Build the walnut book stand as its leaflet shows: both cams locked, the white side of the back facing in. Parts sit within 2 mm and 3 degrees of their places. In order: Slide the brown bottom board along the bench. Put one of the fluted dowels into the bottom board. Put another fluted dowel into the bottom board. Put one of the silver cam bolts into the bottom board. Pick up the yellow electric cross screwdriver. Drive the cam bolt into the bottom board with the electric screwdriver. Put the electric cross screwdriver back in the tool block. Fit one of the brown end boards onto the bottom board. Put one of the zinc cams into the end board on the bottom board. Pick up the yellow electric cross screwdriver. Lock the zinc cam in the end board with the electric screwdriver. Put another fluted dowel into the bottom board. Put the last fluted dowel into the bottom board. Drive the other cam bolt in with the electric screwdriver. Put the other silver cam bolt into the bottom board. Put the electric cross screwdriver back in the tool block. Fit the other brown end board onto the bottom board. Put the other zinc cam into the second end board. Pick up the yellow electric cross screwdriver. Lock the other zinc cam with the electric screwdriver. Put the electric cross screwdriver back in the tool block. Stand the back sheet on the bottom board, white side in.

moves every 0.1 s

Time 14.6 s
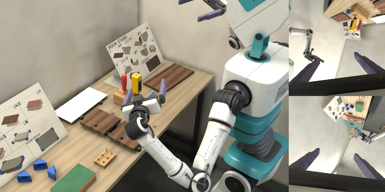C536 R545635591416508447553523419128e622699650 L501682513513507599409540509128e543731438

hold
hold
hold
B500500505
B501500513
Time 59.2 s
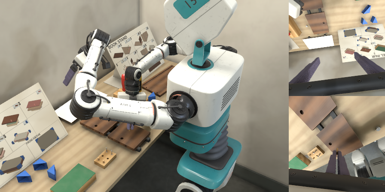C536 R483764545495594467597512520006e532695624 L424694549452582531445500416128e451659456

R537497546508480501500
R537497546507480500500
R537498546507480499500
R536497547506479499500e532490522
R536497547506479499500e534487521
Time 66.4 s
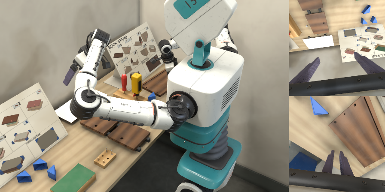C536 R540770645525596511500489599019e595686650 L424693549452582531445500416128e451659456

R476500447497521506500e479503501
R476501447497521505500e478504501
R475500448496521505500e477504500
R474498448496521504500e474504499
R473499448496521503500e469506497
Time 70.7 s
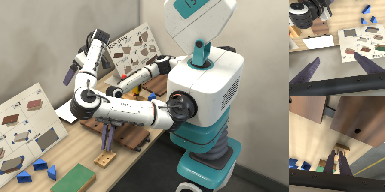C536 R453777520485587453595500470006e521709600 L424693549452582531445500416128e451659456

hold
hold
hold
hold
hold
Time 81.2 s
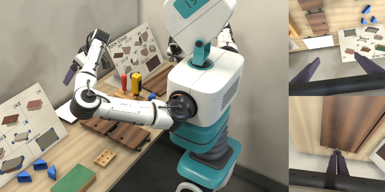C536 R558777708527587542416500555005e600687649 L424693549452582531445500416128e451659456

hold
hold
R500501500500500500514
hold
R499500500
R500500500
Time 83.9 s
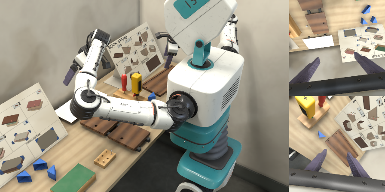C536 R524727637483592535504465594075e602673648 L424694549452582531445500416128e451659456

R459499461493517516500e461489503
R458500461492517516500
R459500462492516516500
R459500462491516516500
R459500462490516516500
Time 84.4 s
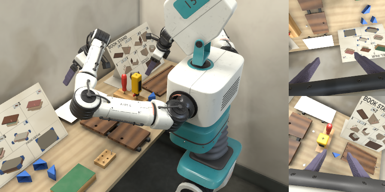C536 R502727616467589531542485589075e578669648 L424693549452582531445500416128e451659456

R462500465490515515500e462498492
R476500478494509509500
hold
R500500500499500501500
hold
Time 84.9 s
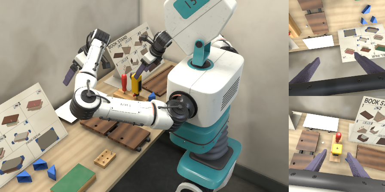C536 R492726606459587528556500583075e567668645 L424693549452582531445500416128e451659456

R499502501
R494512504
R491524507
R489529508500500501500
R489528508
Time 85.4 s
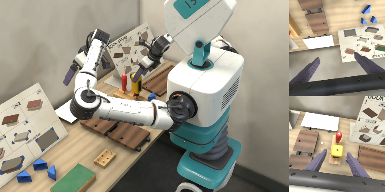C536 R488735608458587528556500583075e566673646 L424693549452582531445500416128e451659456

R490524507
R491520506
R491518506e496505499
R492517506e495505498
R494510503
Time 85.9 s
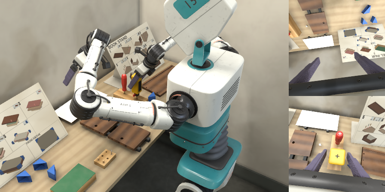C536 R483747612458586528556500583075e564678646 L424694549452582531445500416128e451659456

hold
R500500500
R501500500500500500460
R500500500500500500460
R500500500500500500460
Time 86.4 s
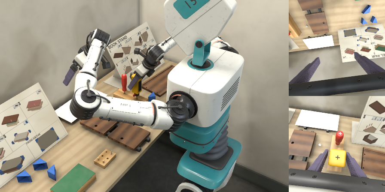C536 R483748612458586528556500583053e564679646 L424693549452582531445500416128e451659456

R500500500500500500460
R500500500500500500460
R500500500500500500490
R500500500500500500490
R500500500500500500490
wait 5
R500488500
R500476500
R500467499
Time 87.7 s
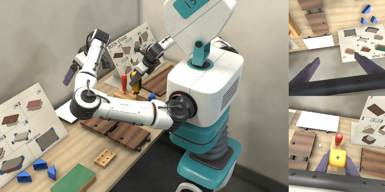C536 R483743612458586528556500583042e564677646 L424694549452582531445500416128e451659456

R500464500
R500462500
R500464500e504480498
R501477500e502487498
Re500496499
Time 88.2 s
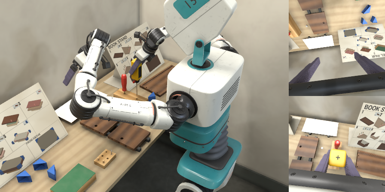C536 R483725612458586528556500583042e566668645 L424693549452582531445500416128e451659456

hold
hold
R512496516499505500500
R524493532498510499500
R531495540498512499500
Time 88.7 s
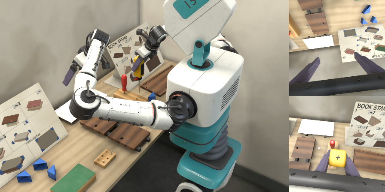C536 R488724619461587529562501579042e573669647 L424694549452582531445500416128e451659456

R532499542499513498500e538504507
R532500543499513498500e537504504
R532499543499513498500e536505502
R533500542499513499500e535507500
R533499542499513499500e534508499
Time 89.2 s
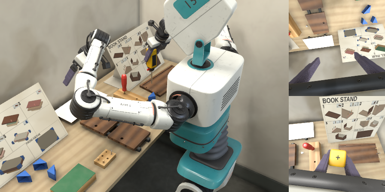C536 R505724643471589535579502562042e593673649 L424694549452582531445500416128e451659456

R532499542500513499500e530506497
R532500542500513499500
R532500542501513499500
R533500542501513499500
R533502542501513500500
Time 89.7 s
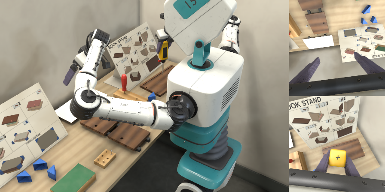C536 R523725666481589541591500541042e609677647 L424693549452582531445500416128e451659456

R532503541501513500500
R531504540501513500500
R530504540501512499500
R530505540502512500500
R531506539502512500500
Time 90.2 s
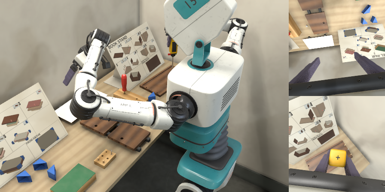C536 R539728689492589546598500518042e618681644 L424693549452582531445500416128e451659456

R531506539502512500500
R530505539502512500500
R531506539503512500500
R529506537503511501500
R518503522502507501500
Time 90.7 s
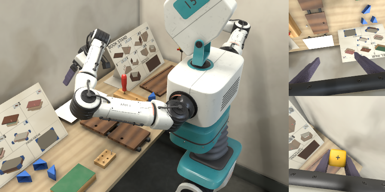C536 R556732711502587549600500495042e621683643 L424693549452582531445500416128e451659456

R505499507
hold
hold
hold
hold
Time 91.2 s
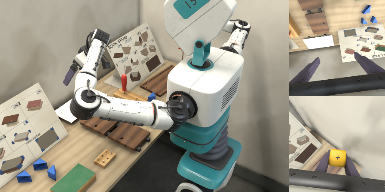C536 R558732713503586550600501493042e621683643 L424693549452582531445500416128e451659456

R499505497500500499500
R498509496
R499507497
hold
hold
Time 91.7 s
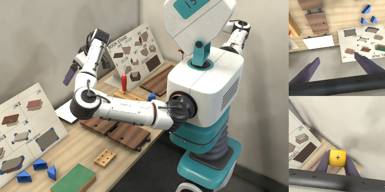C536 R557735712503586550600500493042e621683643 L424693549452582531445500416128e451659456

hold
hold
hold
R500498500
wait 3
R500500500
R500501500
R500503500501500500500
R500504499
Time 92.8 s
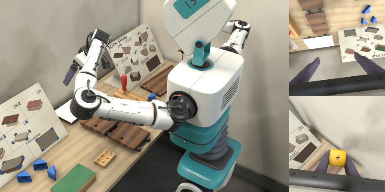C536 R557736712503586551600500493042e621683643 L424693549452582531445500416128e451659456

R500503499
R500502500
R500503501
hold
hold
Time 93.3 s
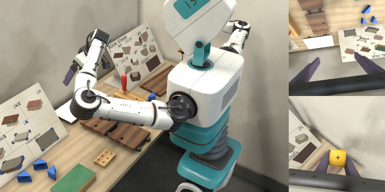C536 R557736712503586551600500493042e621683643 L424693549452582531445500416128e451659456

hold
hold
hold
hold
R501500499
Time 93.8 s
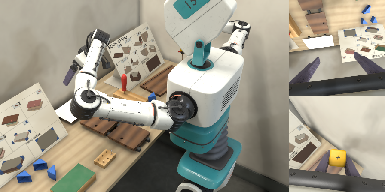C536 R557737712503586551600500494042e621683643 L424694549452582531445500416128e451659456

hold
hold
hold
R500501501
R500503501
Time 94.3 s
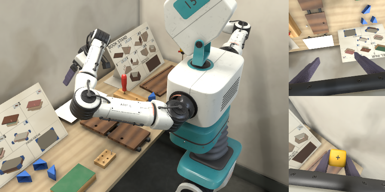C536 R557737712503586551600500494042e622683643 L424693549452582531445500416128e451659456

hold
R500503500
hold
hold
hold
R500504500
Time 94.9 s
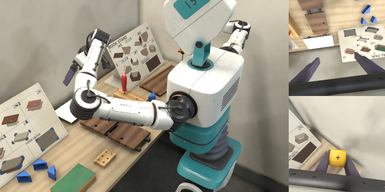C536 R557737712503586551600500494042e621683643 L424693549452582531445500416128e451659456

hold
hold
hold
hold
hold
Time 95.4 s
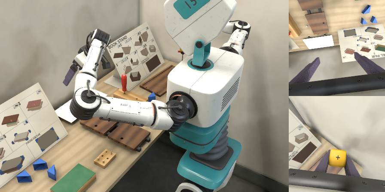C536 R557737712503586551600500494042e621683643 L424693549452582531445500416128e451659456

hold
hold
hold
hold
hold
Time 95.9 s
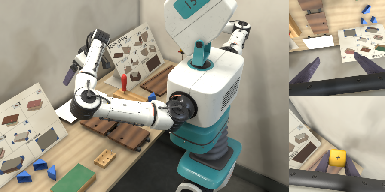C536 R557737712503586551600500494042e621683643 L424693549452582531445500416128e451659456

hold
hold
R500503500
R500502500
hold
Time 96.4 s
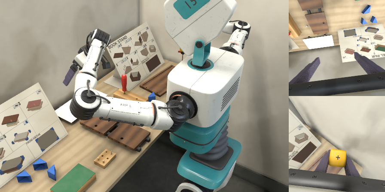C536 R557737712503586551600500494042e621683643 L424693549452582531445500416128e451659456

hold
hold
R500502499
hold
hold
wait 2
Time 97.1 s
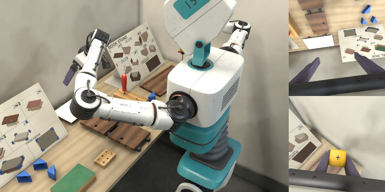C536 R557737712503586552600500494042e622683643 L424693549452582531445500416128e451659456

R500503500
R500504500
R500505500
hold
R500507501
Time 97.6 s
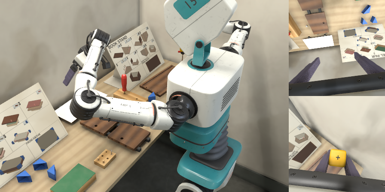C536 R557737712503586552600500494042e621683643 L424693549452582531445500416128e451659456

R500508501e500498499
Re501498499
R501509501
R501510501
R500511501
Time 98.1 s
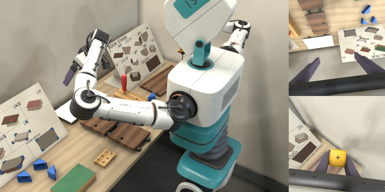C536 R557737712503586552600500494042e621683643 L424693548452582531445500416128e451659456

hold
R501511502499501501500
hold
hold
R500510501
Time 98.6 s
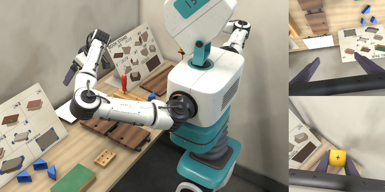C536 R557738712503586551600500494042e621683643 L424693548452582531445500416128e451659456

hold
hold
R500510501
hold
hold
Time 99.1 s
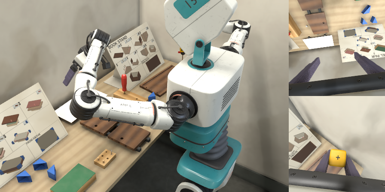C536 R557738712503586551600500494042e621683643 L424693548452582531445500416128e451659456

hold
hold
hold
R500510501
hold
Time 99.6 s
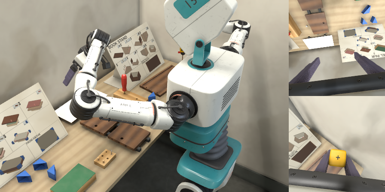C536 R557738712503586551600500494042e621683643 L424693548452582531445500416128e451659456

hold
hold
hold
hold
R500510501
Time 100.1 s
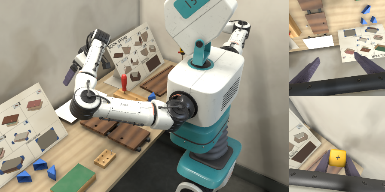C536 R557738712503586551600500494042e621683643 L424693548452582531445500416128e451659456

hold
hold
hold
R500510501
hold
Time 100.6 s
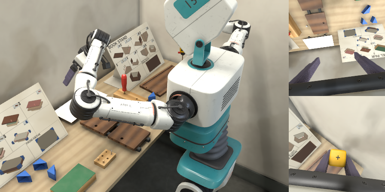C536 R557739712503586551600500494042e621683643 L424693548452582531445500416128e451659456

hold
R500510501
hold
hold
R500510501
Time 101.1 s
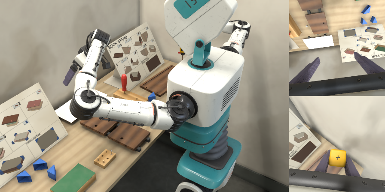C536 R557739712503586551600500494042e621683643 L424693548452582531445500416128e451659456

hold
R500511501
hold
hold
hold
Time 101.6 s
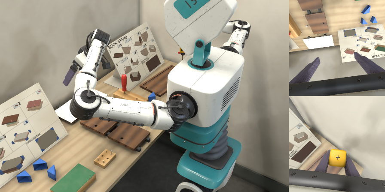C536 R557739712503586551600499495042e621683643 L424693548452582531445500416128e451659456

hold
hold
R501511501
hold
hold
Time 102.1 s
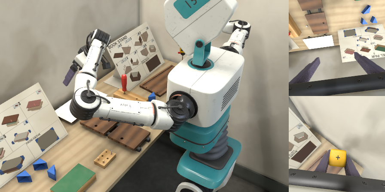C536 R557739712503586551600500495042e621683643 L424693548452582531445500416128e451659456

hold
R500512501
hold
hold
hold
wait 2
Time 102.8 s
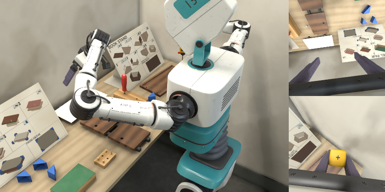C536 R557739712503586551600499495042e621683643 L424693548452582531445500416128e451659456

hold
hold
hold
hold
hold
hold
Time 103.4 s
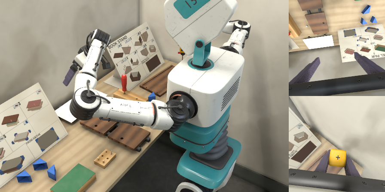C536 R557739712503586551600499495042e621683643 L424693548452582531445500416128e451659456

R500505500
R500497499
R499484499
R497471496499499501500
R488471484499495500500
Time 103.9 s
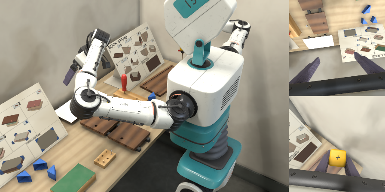C536 R557733711503586550600500494042e621682643 L424693549452582531445500416128e451659456

R477481470499491499500
R469489461498488499500
R465494456497487500500e493495502
R464497454498486500500e491494503
R464498454498486500500e488494504
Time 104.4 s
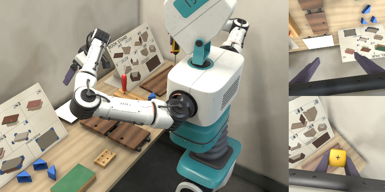C536 R541727690493588547599499516042e618680644 L424693549452582531445500416128e451658456

R464498454498486500500e485493505
R464497454498486500500e482493506
R465498454499485500500
R465499454499485500500
R464499454499486500500
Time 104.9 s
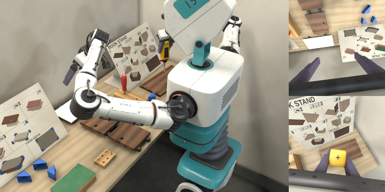C536 R522726665481589542591500542042e608677647 L424693549452582531445500416128e451659456

R464499454499486500500
R465500453499485501500e470492504
R465499453500485501500e469490503
R464498454501486501500e463489501
R464499454501486501500
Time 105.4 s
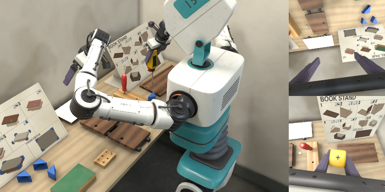C536 R502726639470589536576500565042e589672649 L424693549452582531445500416128e451659456

R465500454501486502500
R465499454501486502500
R465498455501486502500e460493492
R468499458501487502500e463493490
R481499474501492501500
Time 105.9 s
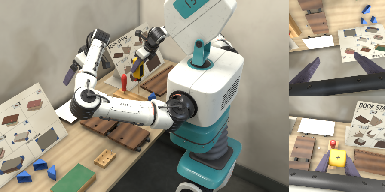C536 R484726614459587529557500582042e567669645 L424693549452582531445500416128e451659456

R494499492
R500499500
hold
hold
hold
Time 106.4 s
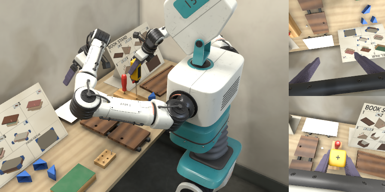C536 R482726612458587528555500583042e565669644 L424693549452582531445500416128e451659456

R501502501
R502506501500499501500
R502507500
R501507500
R501508500
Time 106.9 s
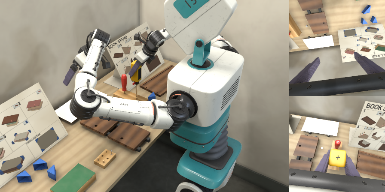C536 R482729612457586528554500584042e566671645 L424693549452582531445500416128e451659456

R501510500
R501510500
R500511500
R500517500
R500522500
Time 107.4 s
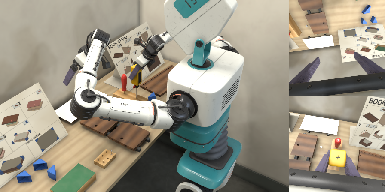C536 R483734612458586528554500584042e565673645 L424693549452582531445500416128e451659456

R500532500
R498535502e497515500
R499517501e499506500
R500508500e498504499
R500505500e498502499
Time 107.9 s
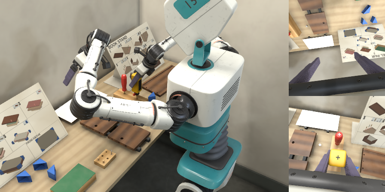C536 R483747612458586527555500584042e565679646 L424693549452582531445500416128e451659456

hold
hold
hold
R500499500500500501528
hold
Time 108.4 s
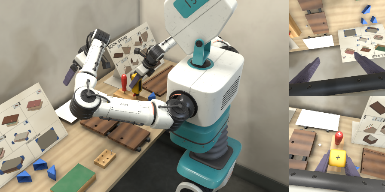C536 R483747612458586527555500584042e564679646 L424693549452582531445500416128e451659456

hold
hold
R500501500
hold
hold
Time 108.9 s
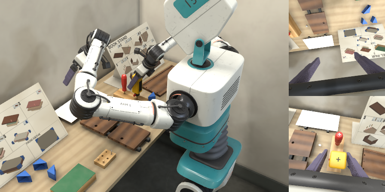C536 R482747612457586527555501584070e565679646 L424693549452582531445500416128e451659456

hold
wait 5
R507485495
R514470491
R516464489
R515464490
